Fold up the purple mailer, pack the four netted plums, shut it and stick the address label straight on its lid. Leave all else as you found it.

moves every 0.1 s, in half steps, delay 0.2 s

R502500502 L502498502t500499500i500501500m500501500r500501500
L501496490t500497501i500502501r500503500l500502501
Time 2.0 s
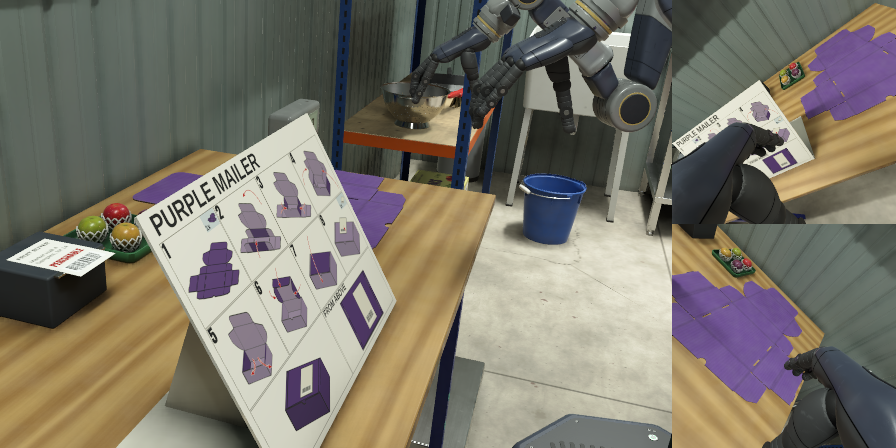C523 R556571580500600500401500514096t515488623i521606624m504606625r487607622l472604602e641569583 L563554477500600500599500485096t515512623i521394624m504394625r487393622l472396602e635556439

L498494472500498496500t500486503i500508502m500506500r500506500l500504502
R502498500 L495490462500498494500t500496501i500503501m500501500r500504500
L495488460500500494500t500493501i500505501m500501500r500505500l500504502
L495490458500498496500t500501499i500502499m500504500l500499500
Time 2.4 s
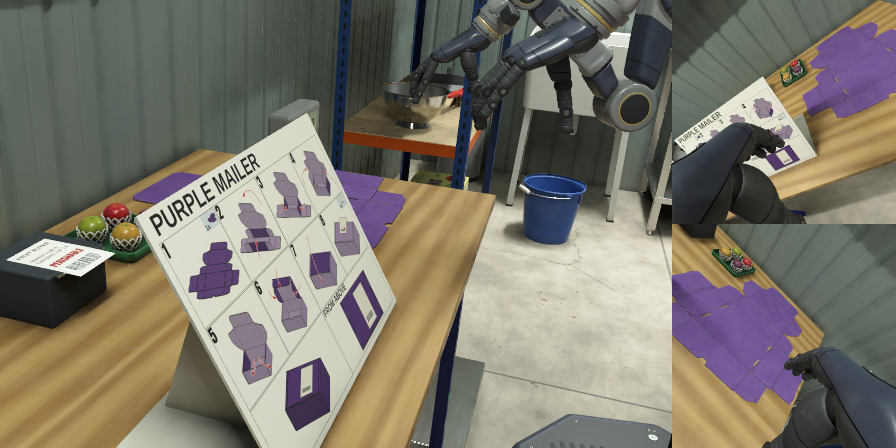C523 R556571581500600500401500514096t515488623i521606624m504606625r487607622l472604602e641569583 L563554473502600500599498486091t515504625i521400626m504397625r488398622l472399604e635556438

L497490458498498496500t500494501i500503501m500503500r500504500l500503502
L497490460498498494500t500483501i500508501m500507500r500504500l500504502
L495490460500498494500t500498499i500503499r500504500l500503501
L495490460500498494500i500500499m500505500r500504500l501503501e499478478
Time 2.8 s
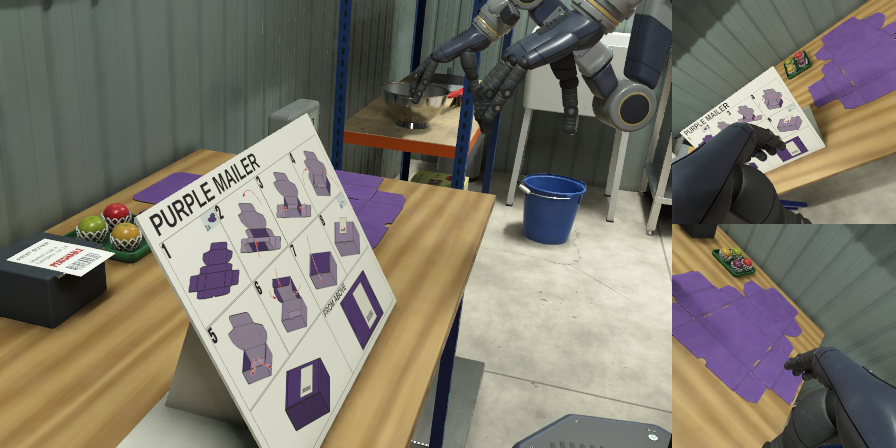C523 R556571580500600500401500514096t515488623i521606624m504606625r487607622l472604602e641569583 L562551463506600499599494487084t515500625i521402626m504400625r488402622l472401605e634552434

L495488460t500506499i500499499m500505500r500504500
L495488460498498496500t500499500i500504500m500505500r500505500l500505502
L497490460498498494500t500496500i500504500m500505500r500504500
L497490462500498494500i500504500m500505500r500505500l500505502
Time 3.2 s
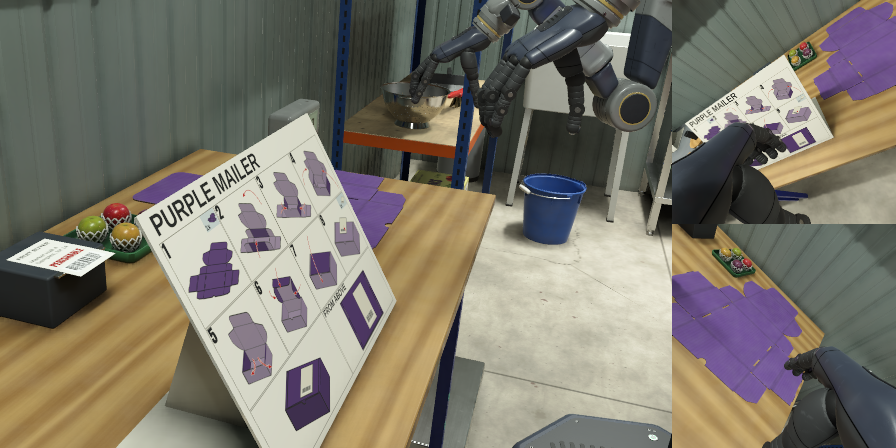C523 R556571580500600500401500514096t515488623i521606624m504606625r487607622l472604602e641569583 L560549454510600499599490488077t515498625i521406626m504407625r488408622l473405607e634548430

L495490462500498494500t500497500i500504500m500505500r500504500l500504501
L495490460t500496500m500505500r500505500l500505501
L495490460498500496500i500504500m500505500r500504500l500504500
L495488460498498494500t500497500i500504500m500505500r500505500l500505500
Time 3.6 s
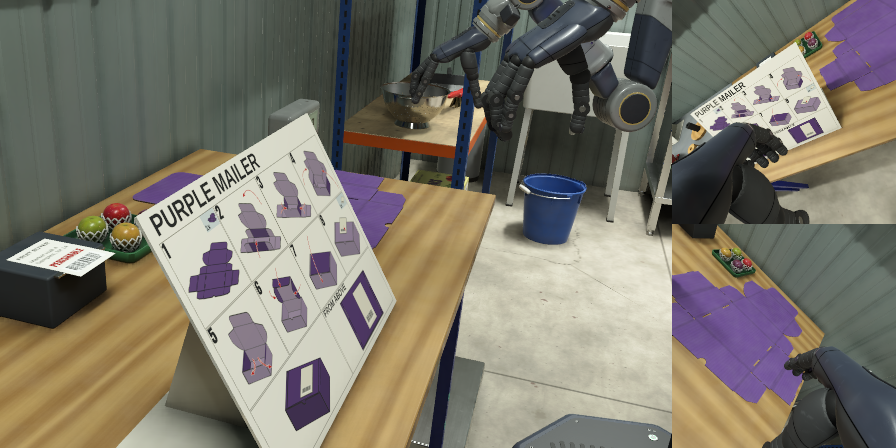C523 R556571580500600500401500514096t515488623i521606624m504606625r487607622l472604602e641569583 L559548445515599499598485490067t515494625i521412626m504413625r488413621l472411609e633544427

L495488462500498494500t500496500i500504500m500505500r500504500
L497490460500498494500t500496500i500504500m500505500r500505500l500504500e497476482
L497490460500498494500t500496500i500504500e499476482
L498492472t500496500i500505500
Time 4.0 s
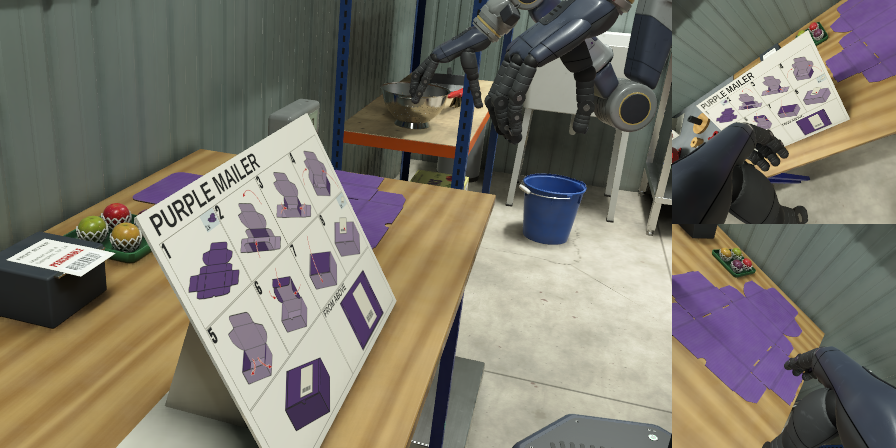C523 R556571580500600500401500514096t515488623i521606624m504606625r487607622l472604602e641569583 L558545436519598499598481491057t515490625i521417626m504420625r488419622l472417609e632540424

Li500502500m500501500
L502498500498500500500t500489498i500506499m500503499
Lt500500499i500501500m500501500
Lt500501500m500499500
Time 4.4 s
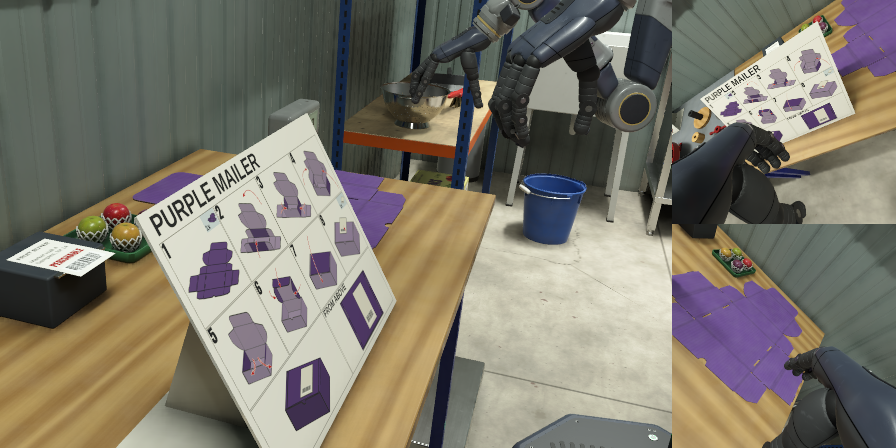C523 R556571580500600500401500514096t515488623i521606624m504606625r487607622l472604602e641569583 L557544431521598499597479492048t515485625i521421626m504422625r488422622l472419609e631537421

hold
hold
L504496504
hold
hold
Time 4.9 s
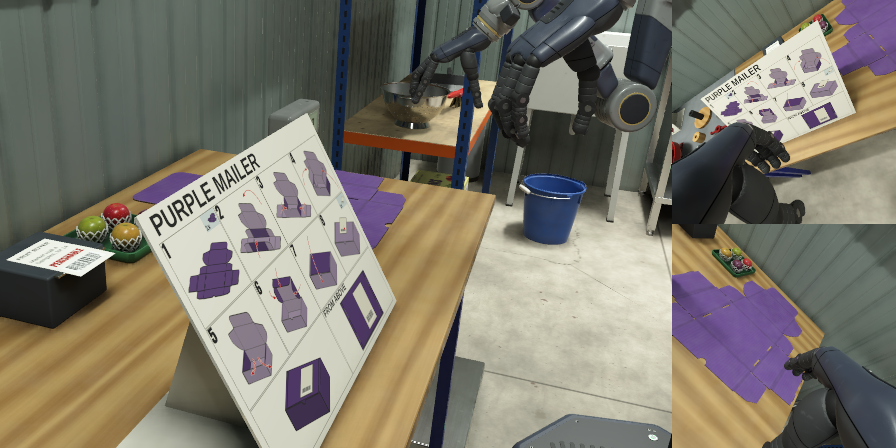C523 R556571580500600500401500514096t515488623i521606624m504606625r487607622l472604602e641569583 L557544431521598498597479492047t515484624i521422626m504422625r488422622l472419609e631536421

hold
B503502498
B511508493
B522515486
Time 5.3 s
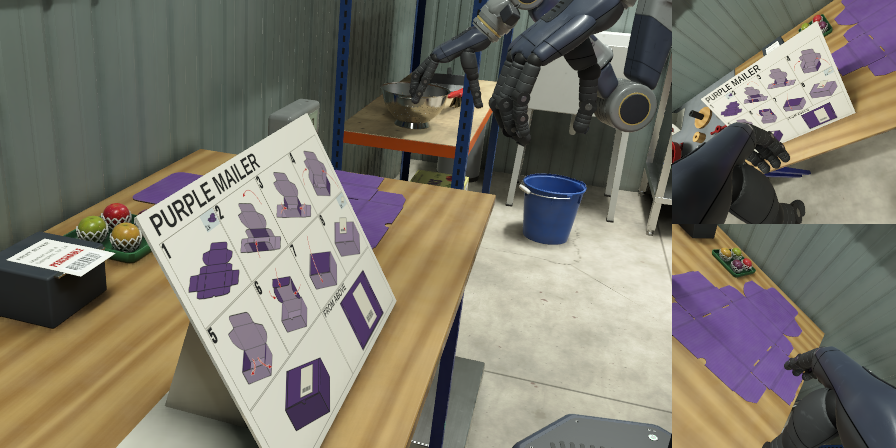C523 R556571580500600500401500514096t515488623i521606624m504606625r487607622l472604602e641569583 L557544431521598498597479492047t515484624i521422626m504422625r488422622l472419609e631536421

L494504498 B532521479
B541527474
B547531470
B551533468
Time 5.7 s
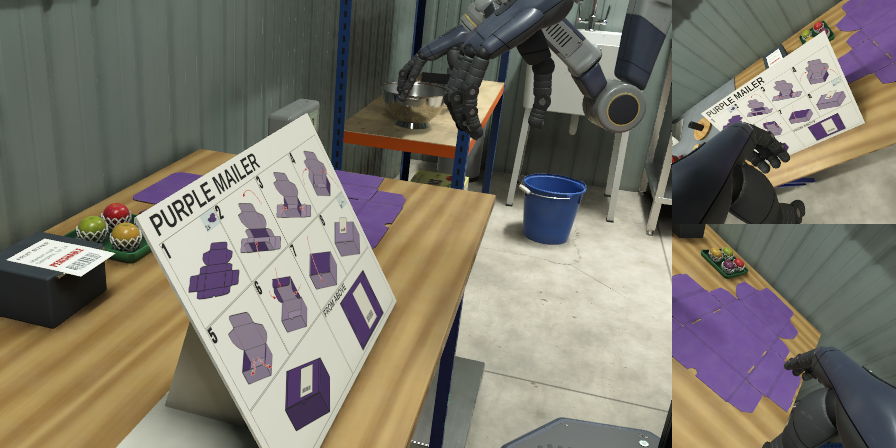C523 R549571581500600500402500518096t515488623i521606624m504606625r487607622l472604602e633569579 L545543431520598497597480488047t515484624i521422626m504422625r488422622l472419609e618536418

B552534467
B551533467
B547531469
B541527473
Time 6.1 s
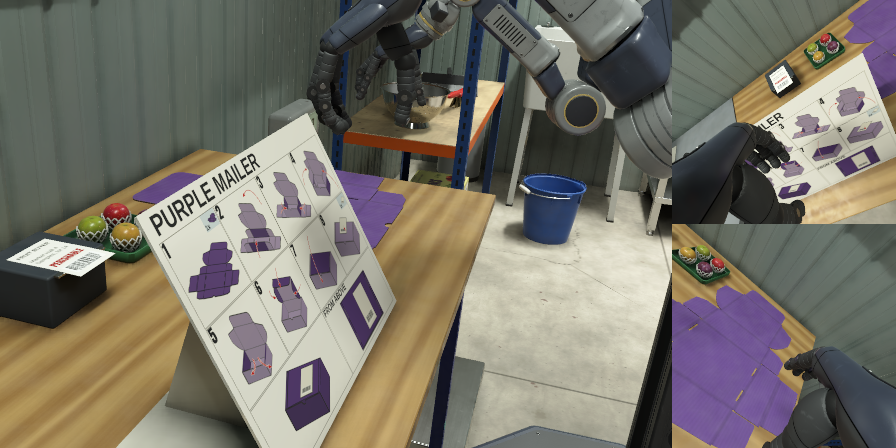C523 R527571581501600500404500528096t515488623i521606624m504606625r487607622l472604602e614569572 L506544433521598495595479478047t515484624i521422626m504422625r488422622l472419609e583536413

B533522479
B524516485
B513509492
hold
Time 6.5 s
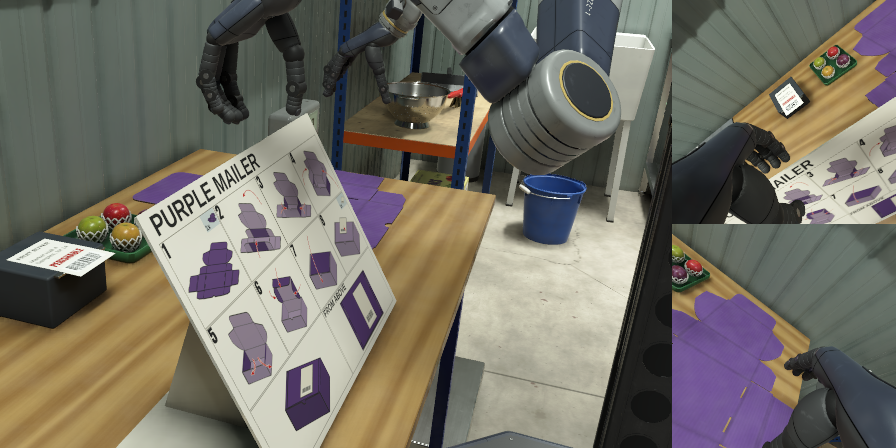C523 R512572584501600500407501536096t515488623i521606624m504606625r487607622l472604602e597570567 L480545438520598494593479470047t515484624i521422626m504422625r488422622l472419609e553536412

hold
hold
hold
hold
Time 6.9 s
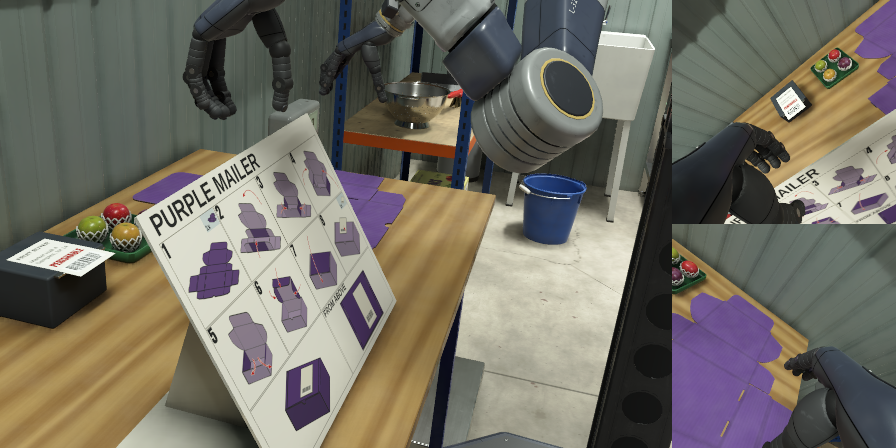C523 R512571584500600500407500537096t515488623i521606624m504606625r487607622l472604602e594570567 L479544438520598493593479470047t515484624i521422626m504422625r488422622l472419609e548536412

hold
hold
hold
hold
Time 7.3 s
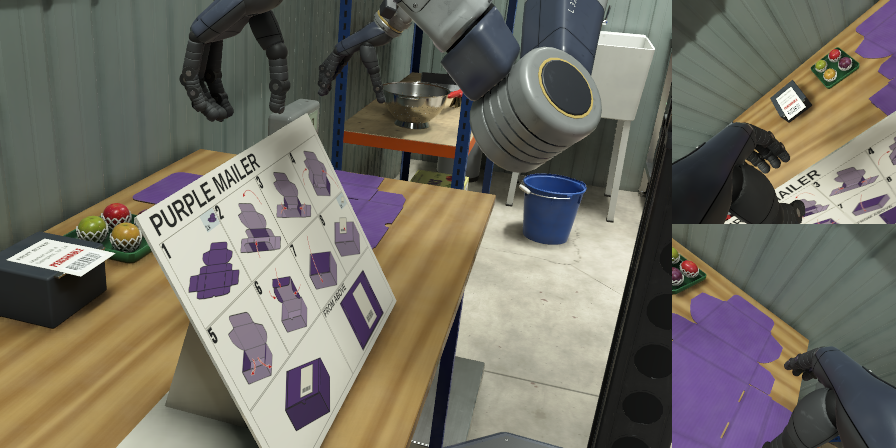C523 R510571584501600500407500537096t515488623i521606624m504606625r487607622l472604602e594569567 L477545438520598493593479470047t515484624i521422626m504422625r488422622l472419609e548536412

hold
E497506
E490522
E482539
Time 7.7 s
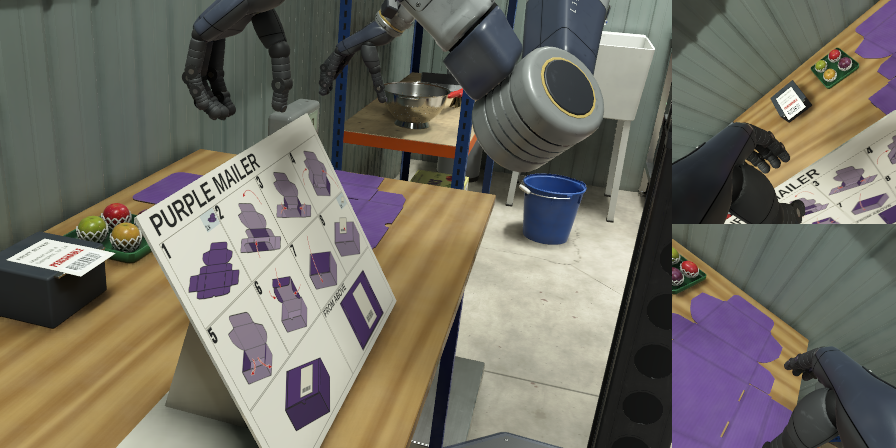C523 R511571584500600500407500537096t515488623i521606624m504606625r487607622l472604602e594569567 L478544438520598493593479470047t515484624i521422626m504422625r488422622l472419609e548536412

E481542
E486530
hold
hold
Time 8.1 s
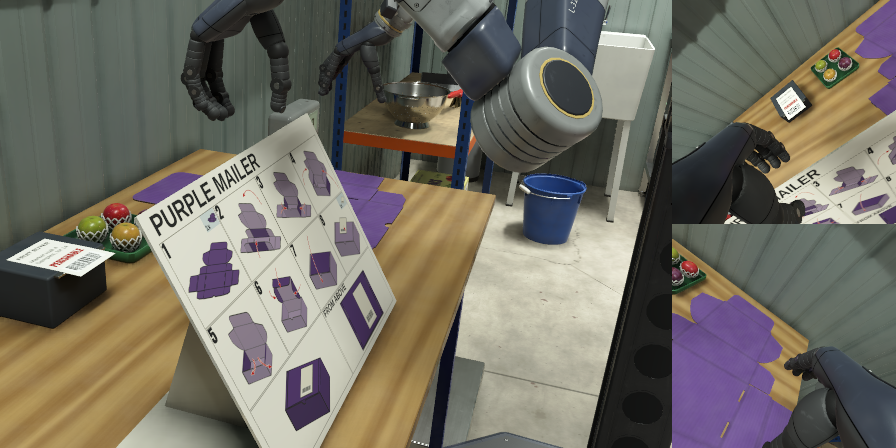C523 R511571584500600500407500537096t515488623i521606624m504606625r487607622l472604602e594569567 L478544438520598493593479470047t515484624i521422626m504422625r488422622l472419609e548536412

hold
hold
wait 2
L503532501t500498500i500501500r500501500l500502500
L503562501t500493500i500504500m500502500r500503500l500503500
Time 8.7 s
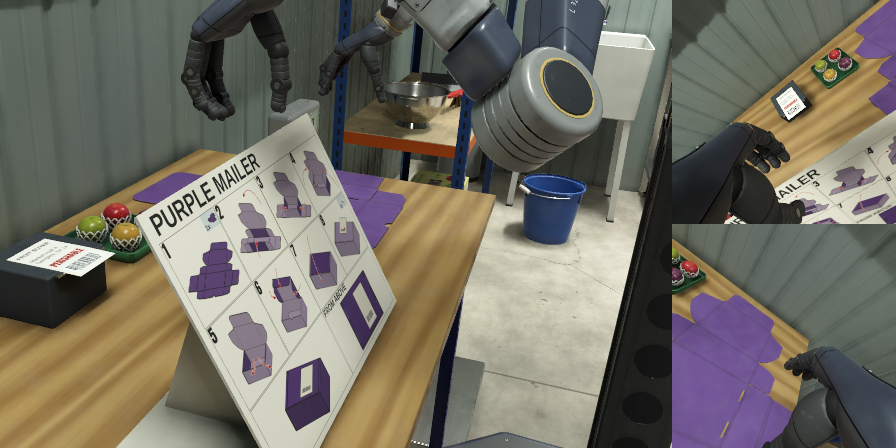C523 R511571584500600500407500537096t515488623i521606624m504606625r487607622l472604602e594569567 L478544438520598493593479470047t515484624i521422626m504422625r488422622l472419609e548536412

L503564501t500496500i500503500m500501500l500503500
L504550499t501488498i500507499m500504499r500504500l500504500
L504542500t500499500i500502500m499500500
L503534501t500492499i500506499m500503500
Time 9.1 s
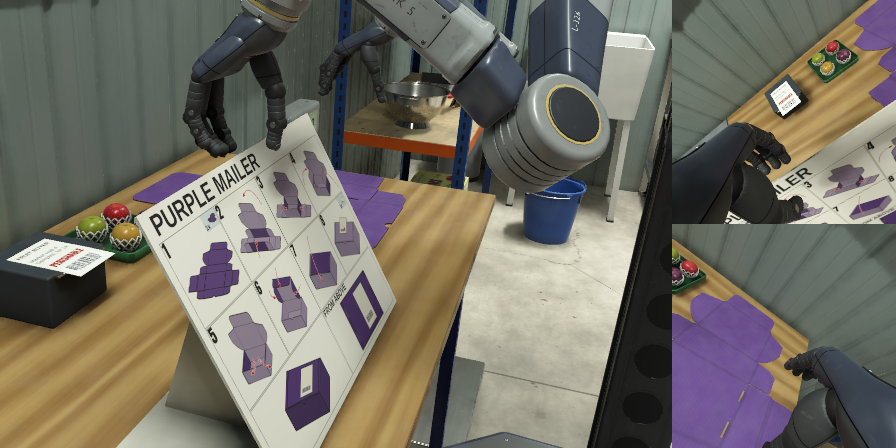C523 R511571584500600500407500537096t515488623i521606624m504606625r487607622l472604602e594569567 L478556438520598494593479470040t515479624i521425626m504423625r488424622l472422609e552543415

L503520501t499505501i500499500
Li500498500
hold
Lt500497500i500504500m500503500r500504500l500505500
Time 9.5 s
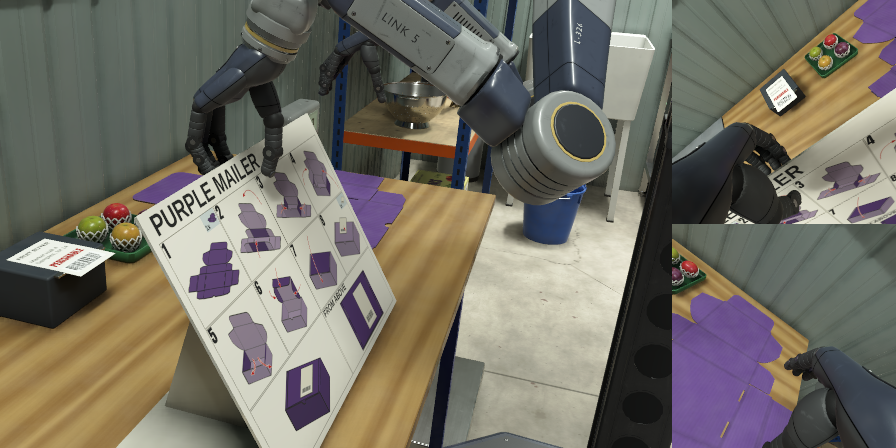C523 R511571584500600500407500537096t515488623i521606624m504606625r487607622l472604602e594569567 L478562438520598493593479470033t515476624i521429625m504426625r488427622l472425609e555547418

Li500504500m500504500r500505500
Lt500495500i500504500m500504500r500505500l500506500
Lt500496500i500504500m500504500r500505500l501505500
Lt500496500i500504500m500504500r500505500l501505500
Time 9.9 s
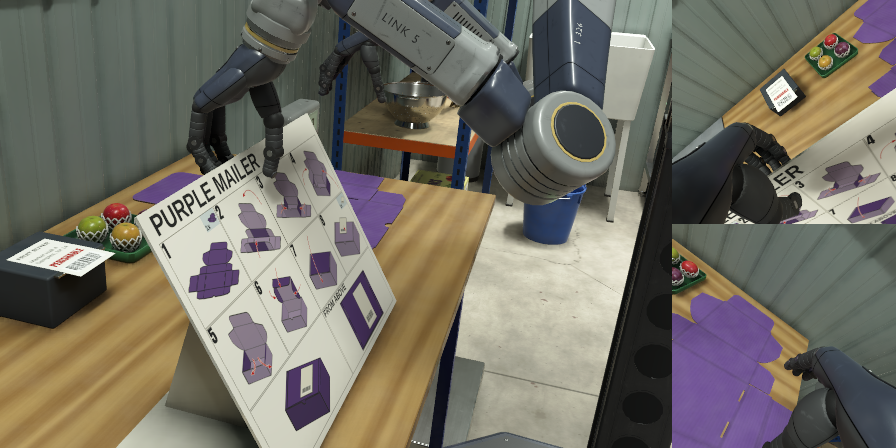C523 R511571584500600500407500537096t515488623i521606624m504606625r487607622l472604602e594569567 L478562438520598493593479470030t515475624i521431625m504430625r488431622l472429609e555547418

Lt500496500i500504500m500504500r500505500l500505500
Lt500496500i500504500m500504500r500505500l500505500
Lt500496500i500504500m500504500r500505500l500505500
Lt500496500i500505500m500504500r500505500l500505500
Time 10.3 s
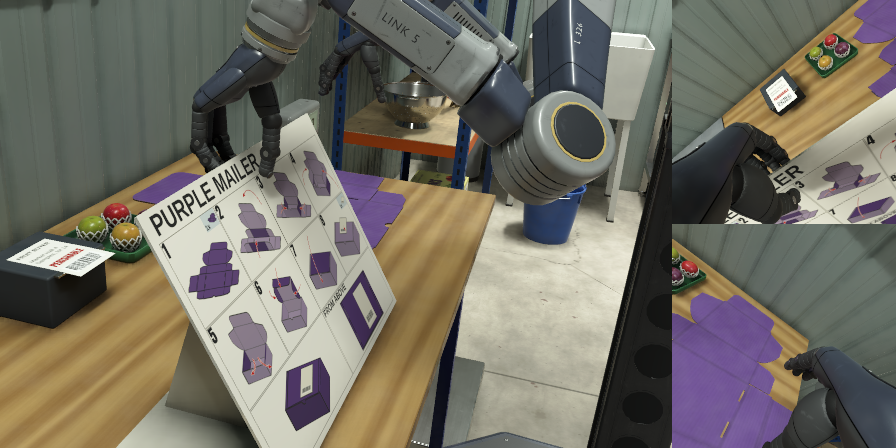C523 R511571584500600500407500537096t515488623i521606624m504606625r487607622l472604602e594569567 L478562438520598493593479470021t515471624i521436625m504435625r488437622l472436609e555547418

Lt500496500i500505500m500504500r500505500l500505500
Lt500496500i500505500m500504500r500505500l500505500
Lt500496500i500505500m500504500r500505500l500499500
Lt500496500i500505500m500504500r500505500
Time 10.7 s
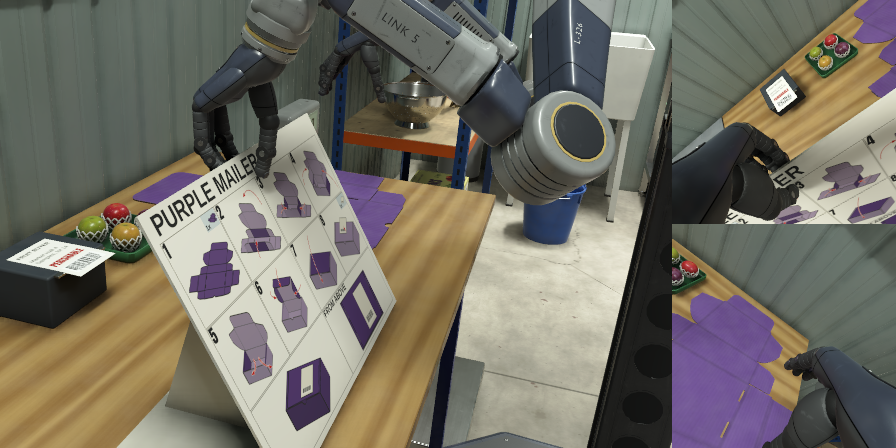C523 R511571584500600500407500537096t515488623i521606624m504606625r487607622l472604602e594569567 L478562438520598493593479470011t515466624i521441625m504440625r488443622l472441609e555547418

Lt500496500i500505500m500504500
Li500505500m500504500r500500499
Lt500500499i500501500m500504501
Li500501499m500505500
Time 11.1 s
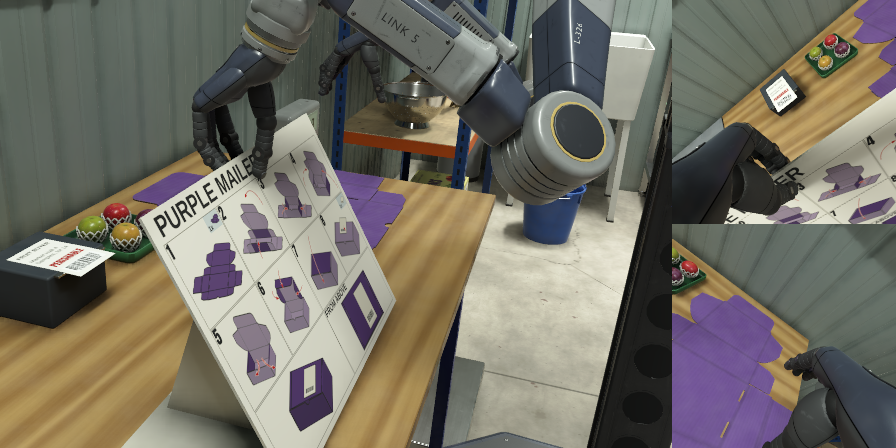C523 R511571584500600500407500537096t515488623i521606624m504606625r487607622l472604602e594569567 L478562438520598493593479470002t515463625i521446626m504444625r488446622l472440609e555547418

Lt501483494i499511495m500502498r500502499l501501500
Lt504467486i499516493m500505496r500503499l501502500
Lt506456477i498521489m500507495r501504498
Lt506458477m500506496l500502499
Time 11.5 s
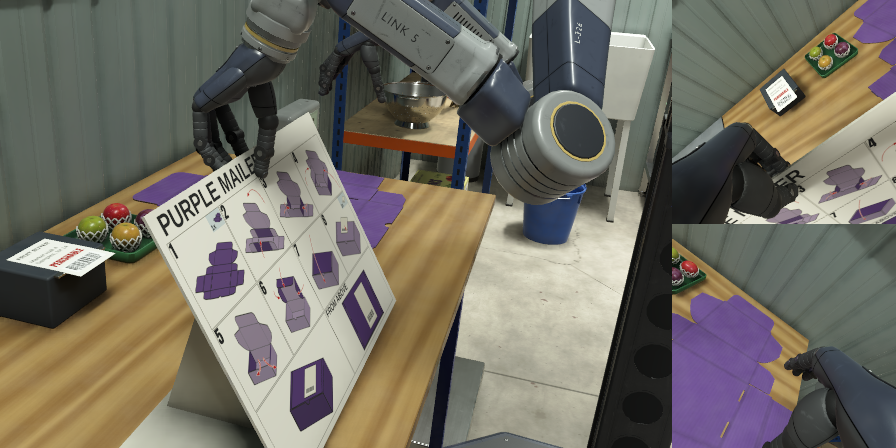C523 R511571584500600500407500537096t515488623i521606624m504606625r487607622l472604602e594569567 L478562438520598493593479470000t515464625i521449626m504449624r488447621l473440609e555547418

Ll500502499
Lt505462479m501509495r500504498
Lt506463479i497523488
hold
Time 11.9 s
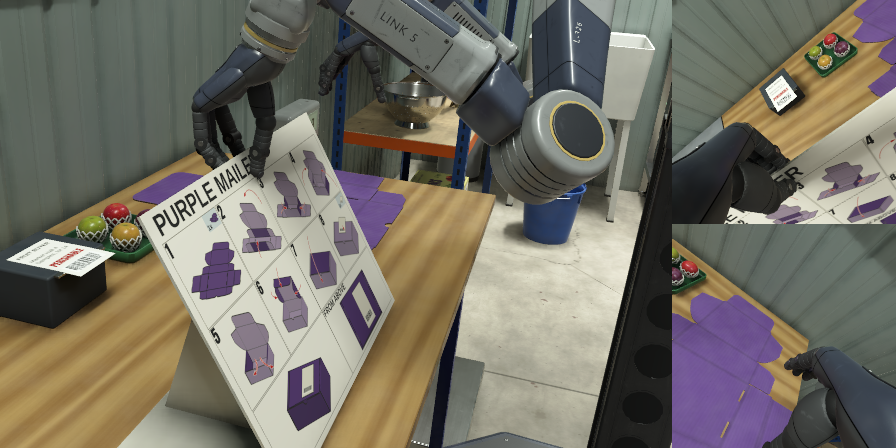C523 R511571584500600500407500537096t515488623i521606624m504606625r487607622l472604602e594569567 L478562438521598493593478470000t515460624i522448626m503447624r488446621l473442609e555547417

L502498499501496502500
L497500482501484502500e505496496
L490500465499472503500
L488498455498466501500
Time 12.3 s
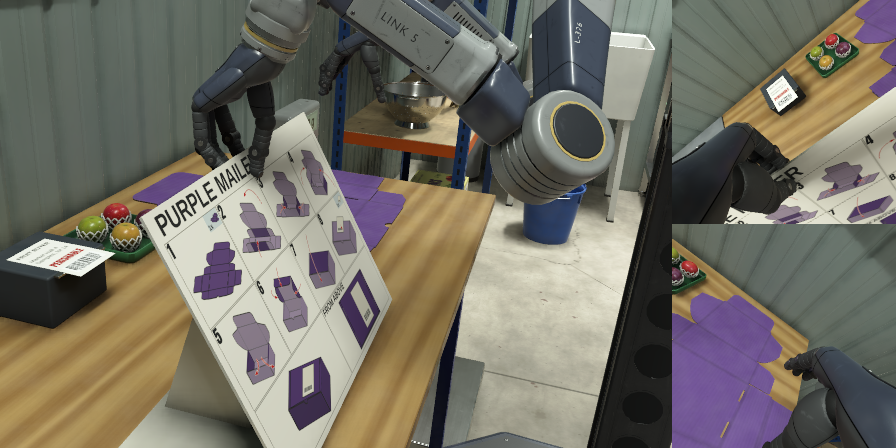C523 R511571584500600500407500537096t515488623i521606624m504606625r487607622l472604602e594569567 L478562438520598494593479470000t515460624i521448626m503447624r487446621l473442609e555547418

L486498456501466502500
L487498458501466502500
L488498460498466501500
L488496460498466501500
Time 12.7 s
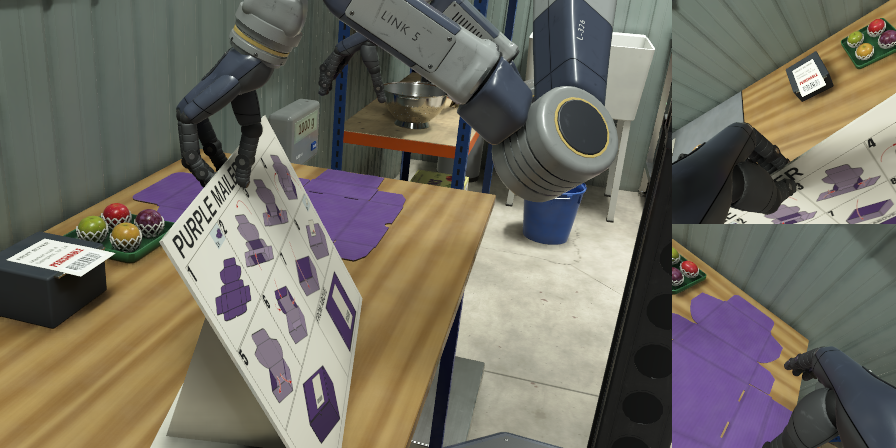C523 R511571584500600500407500537096t515488623i521606624m504606625r487607622l472604602e594569567 L474562428521598499598479495000t514460624i521448626m503447624r487446621l473442609e555546417

L487498458499466503500
L487498458499466503500
L487498458499466503500i498522489r501506497e493490492
L488498460499466503500
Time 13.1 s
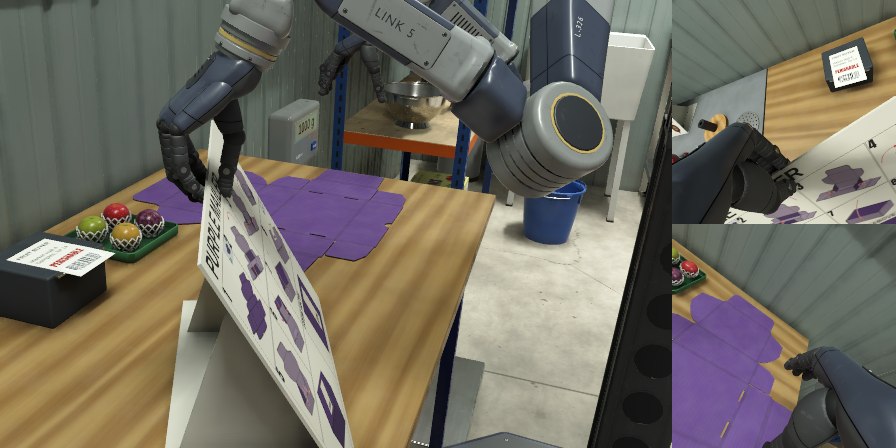C523 R511571584500600500407500537096t515488623i521606624m504606625r487607622l472604602e594569567 L471562419521598504596479519000t514460624i521449626m503447624r487445621l473441609e553545416

L490498459500466500500
L487498458500466500500
L485498458498466501500
L486496460497466503500
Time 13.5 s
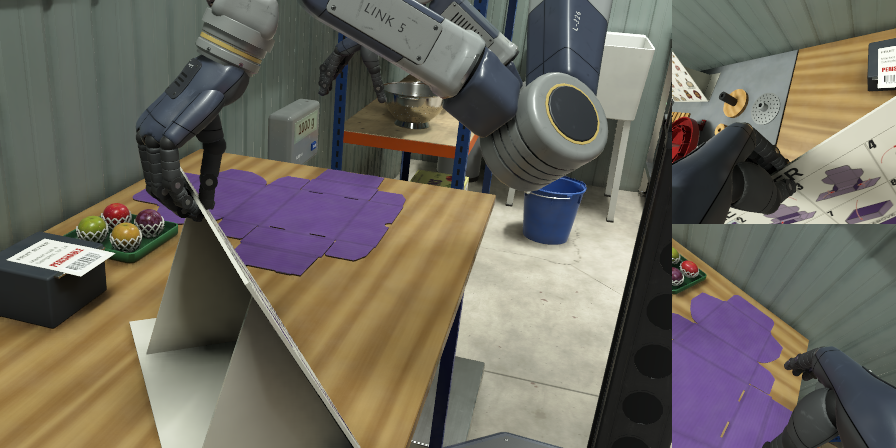C523 R511571584500600500407500537096t515488623i521606624m504606625r487607622l472604602e594570567 L468562410520598510588478542000t514460624i520449626m503447624r487445621l473441609e551542415

L488496460499466503500
L488496460498466501500
L486496460498466501500
L486498460498468501500t507464480m502511494e481480495
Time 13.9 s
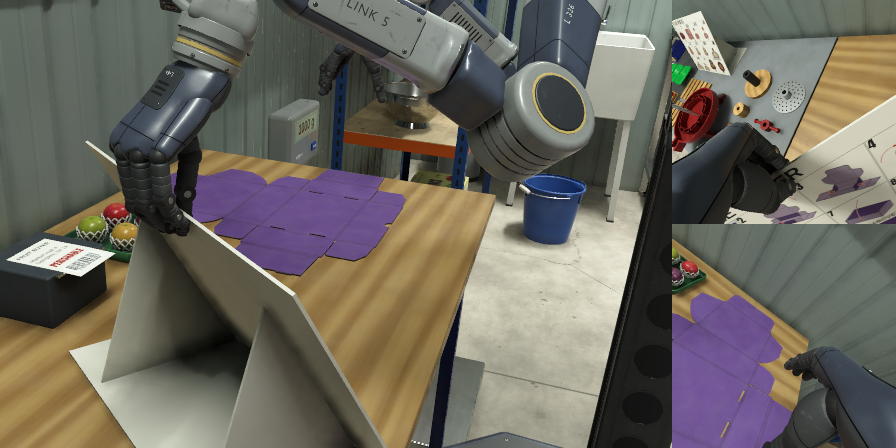C523 R511571584500600500407500537096t515488623i521606624m504606625r487607622l472604602e594570567 L464562400516598514575478563000t514460624i520448626m503447624r487445621l473441609e548540414

L487498458498468501500e481478495
L486496460498466501500e478478498
L486496460496466501500
L486496460496468501500
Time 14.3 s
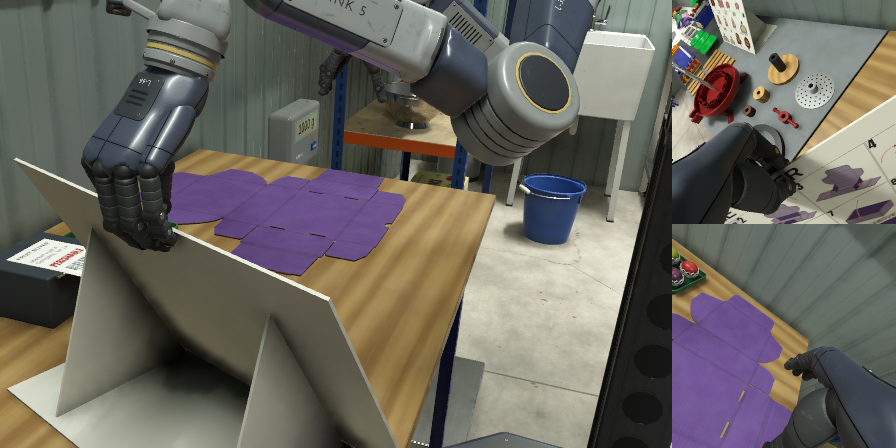C523 R511571584500600500407500537096t515488623i521606624m504606625r487607622l472604602e594570567 L461562391513598518557478579000t514460624i520448626m504447624r487445621l473441609e543536413

L489496461498470501500
L495496478498482501500
L500498494
L503498501498498501500
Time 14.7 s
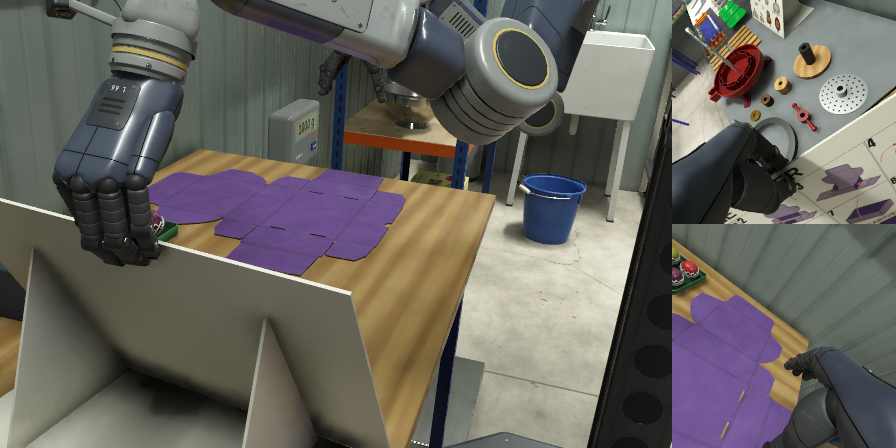C523 R511571584500600500407500537096t515488623i521606624m504606625r487607622l472604602e594570567 L457562383509598520538478590000t514460624i520448626m504447624r487445621l473441609e537531414

hold
Lt505472486i499517492m500508496r501505498l500501500
Lt502490497i500506498m500503499r500502499
L503496501t500501500i500499500m500499500r500499500l500499500
Lt500502500i500498500m500498500r500498500l500498500
Lt500502500i499498500m500497500r500497500l500497500
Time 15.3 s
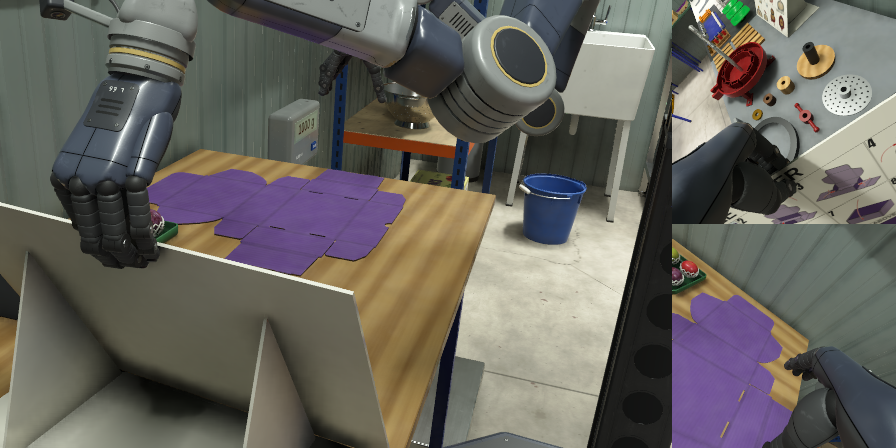C523 R511571584500600500407500537096t515488623i521606624m504606625r487607622l472604602e594570567 L457562383508598520537479590000t514461624i521448626m504447625r487445621l472441609e537530414

hold
hold
Lt500500499i500500499l500501500
Lt500502500i500496499m500497500r500497500l500499500
Lt501503500i501493499m500496500r500496500
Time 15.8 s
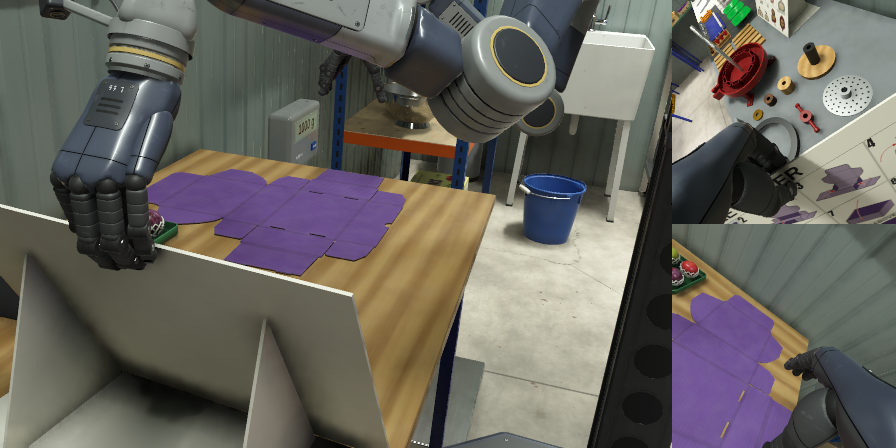C523 R511571584500600500407500537096t515488623i521606624m504606625r487607622l472604602e594570567 L457562383508598519537479591004t514463624i520445626m504443625r487442621l473438609e537530414

Lm500497500r500499500
Li501498500
Lt500504500i500498500m500497500r500498501l500497500
L503496501
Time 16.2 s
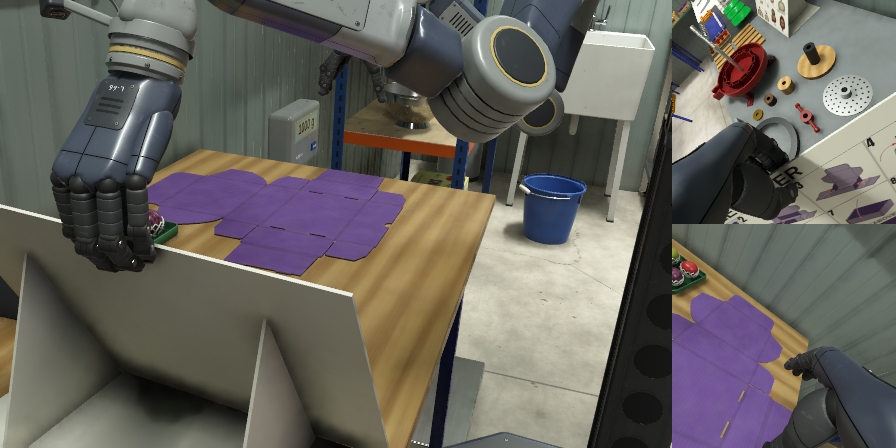C523 R511571584500600500407500537096t515488623i521606624m504606625r487607622l472604602e594570567 L457562383508598519537479591011t515466624i521439625m504440625r487439621l473437609e537530414

Lt500505500i500496500m500496500r500495500l500496500
L503494501t500504500m500497500r500496500l500497500
L503490501t500505500i500496500m500496500r500495500l500496500
L503476501t500504500i500496500m500496500r500496500l500496500
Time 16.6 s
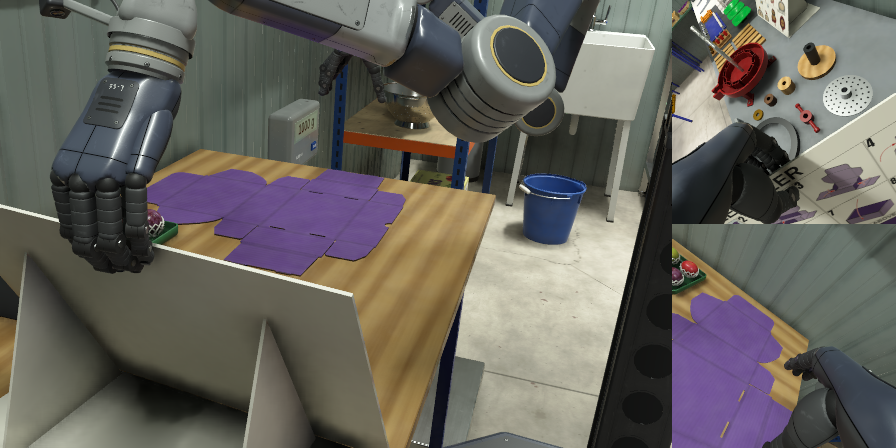C523 R511571584500600500407500537096t515488623i521606624m504606625r487607622l472604602e594570567 L457562383508598519537479591018t515470624i521437625m504437625r487437622l473434609e537530414

L503460503t500504500i500496500m500496500r500496500l500496500
L503452503t500504500i500495500m500495500r500496500l500495500
L505452507500504500500t500504500i500496500r500496500
L509462527499514503500t500504500i500496500m500496500r500496500l500496500
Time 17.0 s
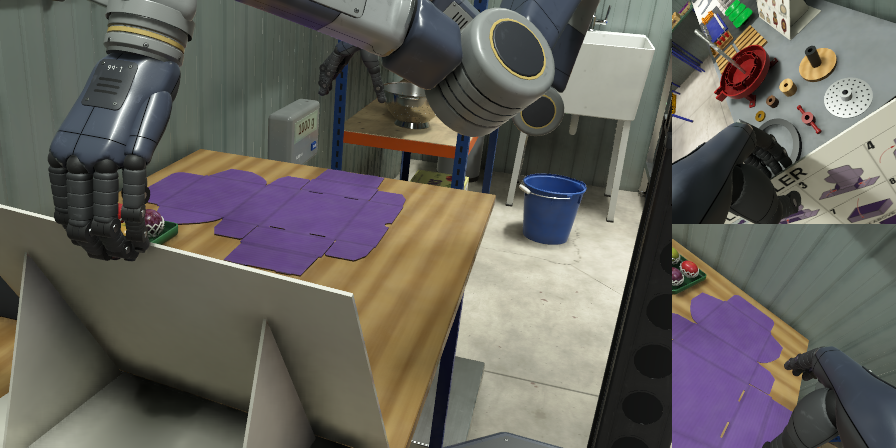C523 R511571584500600500407500537096t515488623i521606624m504606625r487607622l472604602e594570567 L457557383508598519537479591028t515475624i521432625m504432625r487431622l473429609e536528413

L515474548498524505500t500504500i500497500m500497500r500497500l500497500e521514494
L521486563498532505500e529526497
L524496570498536505500t501502500i500498500m500498500r500498500l499498500e529532501
L521500573498536505500
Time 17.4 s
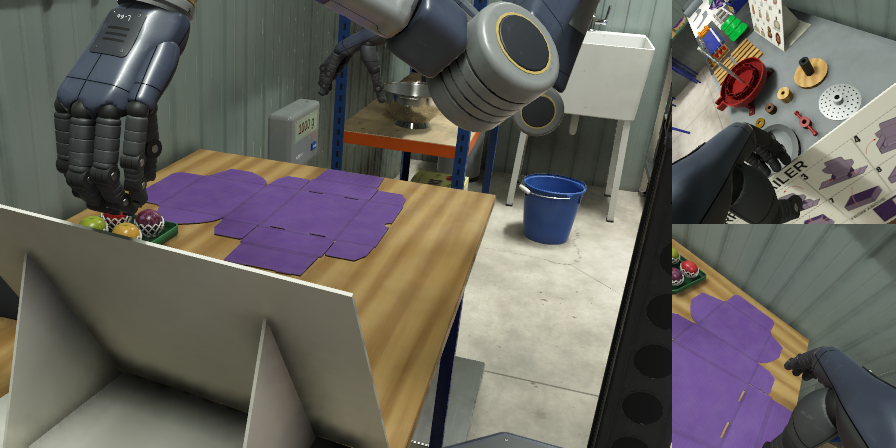C523 R511571584500600500407500537096t515488623i521606624m504606625r487607622l472604602e594570567 L458549388508598517546481587038t514479624i521427625m504427625r487426622l473424609e537528412

L521502573498538505500t500502500m500498500r500498500l500498500
L523502573498538505500i500499500l500499500
L523500573498538505500i500499500l500499500
L523500573498536505500r500499500l500499500e520522507
